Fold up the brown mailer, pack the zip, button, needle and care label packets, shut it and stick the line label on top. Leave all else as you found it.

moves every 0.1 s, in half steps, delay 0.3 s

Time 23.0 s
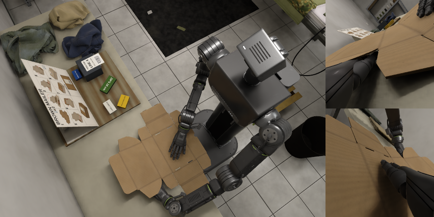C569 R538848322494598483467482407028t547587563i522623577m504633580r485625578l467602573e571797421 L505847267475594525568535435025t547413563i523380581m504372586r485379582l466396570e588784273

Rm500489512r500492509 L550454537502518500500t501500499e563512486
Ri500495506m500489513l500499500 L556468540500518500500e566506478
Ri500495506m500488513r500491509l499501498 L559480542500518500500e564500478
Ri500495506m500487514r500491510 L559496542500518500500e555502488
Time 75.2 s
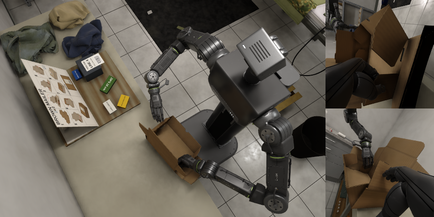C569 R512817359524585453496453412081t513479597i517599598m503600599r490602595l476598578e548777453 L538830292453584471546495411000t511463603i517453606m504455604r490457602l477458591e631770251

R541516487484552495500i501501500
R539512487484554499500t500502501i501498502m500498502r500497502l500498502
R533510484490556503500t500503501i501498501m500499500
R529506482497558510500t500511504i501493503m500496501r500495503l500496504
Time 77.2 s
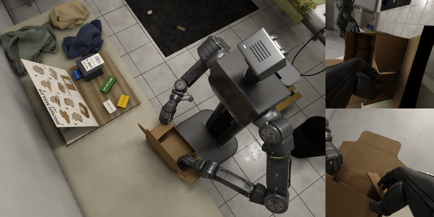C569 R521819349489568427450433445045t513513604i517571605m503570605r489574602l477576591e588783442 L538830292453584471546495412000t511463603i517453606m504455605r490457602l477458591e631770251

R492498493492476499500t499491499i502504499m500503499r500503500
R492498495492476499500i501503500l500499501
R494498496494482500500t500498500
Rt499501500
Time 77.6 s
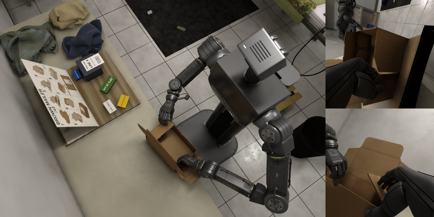C569 R520818348499564423457431442058t513502604i518573605m503572605r489573602l477574591e581786441 L538830292453583471547495412000t511463603i517453606m504455605r490457602l477458591e631770251

Rt500506501i499496500m500499500r500496500l500497500
Rt500511501i499494500m501498500r500494500l500495500
Rt500511501
hold
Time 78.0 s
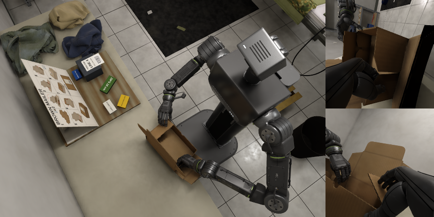C569 R519818348505562422461429441062t513499604i518575605m503573605r489573602l477573592e578787441 L538830292453583471547495412000t511463603i517453606m504455605r490457602l477458591e631771251

Ri500495500m500499500r500498500
Rt499507500i500495500m500498500l500499500
hold
R500502496504492496500t499507500i500495500r500499500
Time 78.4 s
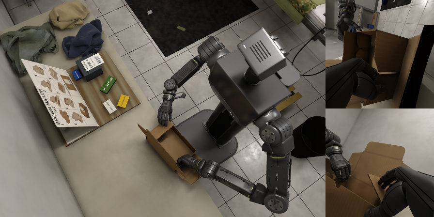C569 R519818348505562422461429441054t514505605i517573605m504571605r489568602l477569592e578787441 L538830292453583471547495412000t511463603i517453606m504455605r490457602l477458591e631771251

R501504488517470485500t499505500r500498500l500499500
R499506484530450476500r500499500
R499510482538444474500t499502500i500499500m500500501r500501500l500502500
R499514486539456483500t500501500i500502500m500501501r500504500l500504500
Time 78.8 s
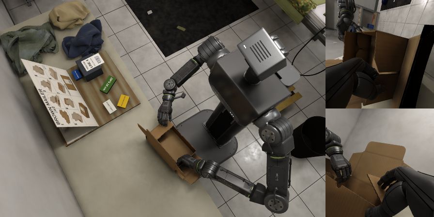C569 R520818347512564424463432437050t513507605i517570605m503570605r489567602l477568592e572787444 L538830292453583471547495412000t511463603i517453606m504455605r490457602l477458591e631771251

R503514488536478498500t499500499i500503500r500505500l500505500
R507512490533496518500i500501500m499500500r500503500l500502500
R512510493534508538500t499501500m500499500
R515506491537514555500r499497501l500498500e522500507
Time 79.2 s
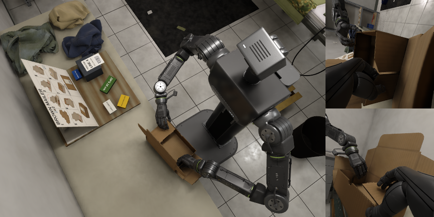C569 R520820345537576446477452416050t514508605i517570605m504571605r490570602l477572592e547782448 L538830292453583471547495412000t511463603i517453606m504455604r490457602l477458591e631770251

R515504489540520565500t500506500i500497500r499492501l500495500e584538479
R511504491544524567500t500512499i500494500m500496500e626560450
R504506494542524557500t501522496i500489499m500494499
R500510496539520543500t502532492i500485498m500491498
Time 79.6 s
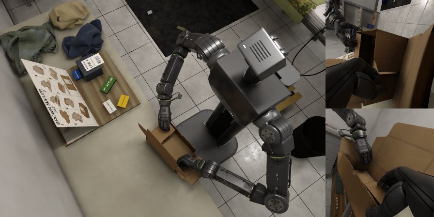C569 R522822345509593464483465408049t513508605i517570605m503571605r489571602l477570592e549782449 L538830292453583471547495412000t511463603i517453606m504455604r490457602l477458591e631770251

R498514498540516527500t502530491i500487497m500490498
R496514498541514515500t501522493i500489497m500489498r500498500l500498500
R494514496540512509500t499508498i500495499m500492500r500493500l500493500
R494514496536510504500t498501501i500499501l500491500
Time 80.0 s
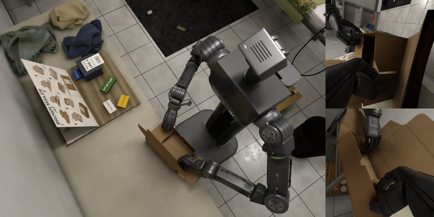C569 R522824345478597488479484404018t515530601i517556604m504564604r489565602l477567592e567790439 L539830292453583471547496412000t511463603i517453606m504455604r490457602l477458591e631770251

R492514497532508500500t498495502i500503502m500498501r500493500l500494500
R492514499528506498500t497488503i500507502m500503501r500495499l500501500
R494512502520504497500t497484503i500510501m500505501r501498499l500505500
Rt498485503i500508501
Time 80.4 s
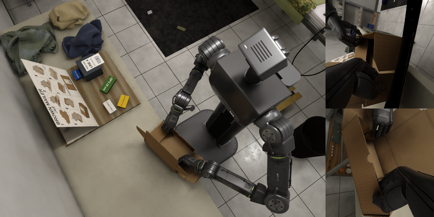C569 R521825345474596511473504404009t515533601i517552603m504557604r489564603l477559592e569795428 L539830292453583471547496412000t511463603i517452606m504455604r490458602l477458591e631770251

Rt498488502
Rt499494501
Rt500499500
R496504502500498498500t500499499i500503500m500503500r499501500l500503500
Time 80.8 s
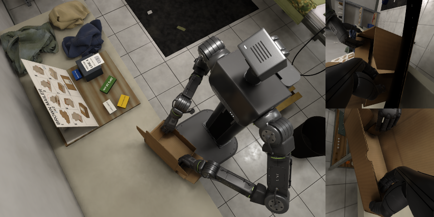C569 R521826345474595520471512405032t513517604i517561605m504562605r490563602l477564592e568797424 L539830292453583471547496412000t512463603i517453606m504455604r490458602l477458591e631770251

R482506507498486498500t500495499i500507500m500507500r499507500l501507500
R467510512496474498500t500498500i500503500m500503500r499504501l500503500
R459510513494462498500t500494500i500507500m500507500r499510501l500506499
R461510511492456495500t500498500i500502500m500502500r499505501l500502499
R468508506492450495500t500496500i500504500m500504500r499507500l501503500
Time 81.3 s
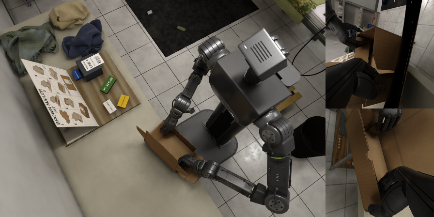C569 R520826346474595518476512404041t512512604i517566605m504566605r490566601l477568592e564796427 L539830292453583471547496412000t512463603i517452606m504455604r490458602l477458591e631770251

R474508500494444494500t500504500i500497500m500497500r499502500l500499500
R475508490495436492500t501508500m500499500e407472516
R475508482497432488500t501510500i500495500m500497500r500499500l499500500
R477508480499436486500l499500500
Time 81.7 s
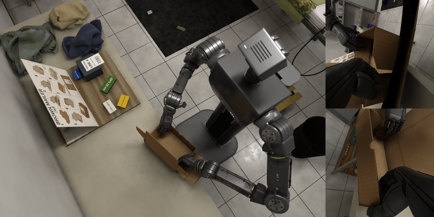C569 R514828347472596506504508400048t512509604i517570605m504570605r490575602l478572592e549791435 L539830292453583471547496412000t512463603i517452606m504455604r490458602l477458591e631770251

R481510485501442482500l500499500
R485512487502450476500r500499500l500499500
R487514489504454472500t500505499i500496500m500496500e424478463 L502518498
R489514491506460468500e421472459 L502512498500500498500
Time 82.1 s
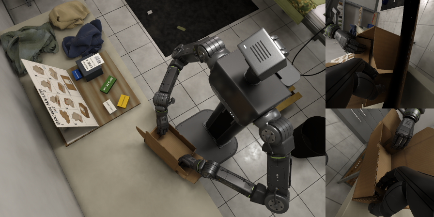C569 R510829344478597495543506410036t513518604i517565605m504568605r489574602l477571592e533787433 L539830292453583471547496412000t512463603i517453606m504455604r490458601l477458591e631770251

R488514493508468466500t500505499r500499500e423468457 L502506500
R488512493510478467500t500506499i500496500m500497500l500499500e437472456 L502502500
R490508495512486469500t500508499i500496500m500497500r500499500e449478457 L500500500502500498500
R490506497514492471500t500508498i500495499m500497499r500499500e459480457 L500500500504500498500
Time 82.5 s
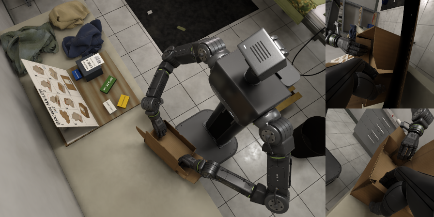C569 R509832342496600495566499425031t513520604i517563605m504565605r489574602l477570592e520783426 L539829292453583471547496412000t512463603i517452606m504455604r490458602l477458591e632770251

R492504497516496471500t500509498i500494499m500497500r500498500l500499500e463482457 L500500500504500496500
R492504499516498475500t500510498i500493499m500496500e471484460 L498500498504500494500
R494504500513498483500t499510498m500496500r500498500e478488468 L498498498507500492500
R496508500507500490500t499511497i500493498m500496499r500498500l500499500
